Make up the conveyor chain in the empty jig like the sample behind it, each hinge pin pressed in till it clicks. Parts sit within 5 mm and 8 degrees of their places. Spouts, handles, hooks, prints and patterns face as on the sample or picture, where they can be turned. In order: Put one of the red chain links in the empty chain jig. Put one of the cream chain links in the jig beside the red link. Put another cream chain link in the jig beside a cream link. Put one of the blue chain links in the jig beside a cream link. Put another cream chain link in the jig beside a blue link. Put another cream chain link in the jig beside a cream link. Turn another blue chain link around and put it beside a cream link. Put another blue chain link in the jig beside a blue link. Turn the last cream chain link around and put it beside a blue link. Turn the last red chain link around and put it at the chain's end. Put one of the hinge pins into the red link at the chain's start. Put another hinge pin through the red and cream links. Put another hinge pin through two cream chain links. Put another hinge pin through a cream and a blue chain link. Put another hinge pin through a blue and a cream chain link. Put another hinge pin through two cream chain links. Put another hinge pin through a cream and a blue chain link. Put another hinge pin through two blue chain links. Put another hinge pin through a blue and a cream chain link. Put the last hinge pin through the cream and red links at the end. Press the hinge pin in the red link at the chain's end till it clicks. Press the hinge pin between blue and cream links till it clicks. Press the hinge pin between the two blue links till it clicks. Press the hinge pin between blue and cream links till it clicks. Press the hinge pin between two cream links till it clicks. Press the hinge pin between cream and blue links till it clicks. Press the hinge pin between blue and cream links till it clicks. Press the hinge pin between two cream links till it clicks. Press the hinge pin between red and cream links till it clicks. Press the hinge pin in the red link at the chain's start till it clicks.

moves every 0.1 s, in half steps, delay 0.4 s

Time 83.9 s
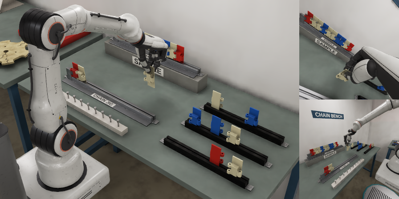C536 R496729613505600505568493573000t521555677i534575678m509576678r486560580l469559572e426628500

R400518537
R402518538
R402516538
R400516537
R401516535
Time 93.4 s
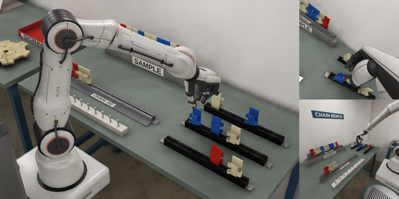C536 R545739565503600504568495573022t522544677i534588678m509588678r486557594l470556584e439630500

hold
hold
R496500500
hold
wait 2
R499510502t500506500i500495500m500494500
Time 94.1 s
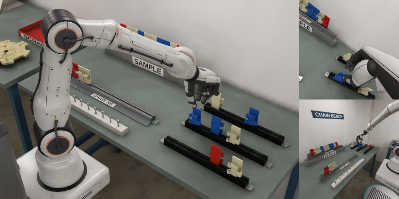C536 R545739565503600504568495573022t522544677i534588678m509588678r486557594l470556584e439630500

R498524504
R498538504t500506500i500495500m500494500
R499544502t500505500i500495500m500494500
R500538500t500505500i500495500m500494500
R498528499t500505500i500495500m500494500
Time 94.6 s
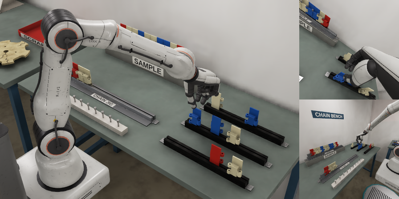C536 R544741565504600504568495573017t522547677i534586678m509585678r486557594l470556584e439630500

R498512499500502500500t499506500i500495500m500495500
Rt500500499i500495500m499499499
R499500497500500500500t500505498i499499499m499496498
Rt501510496i499498498m499494496r500500497l500500497
Rt502515495i498497498m500492496r500500496l501500496
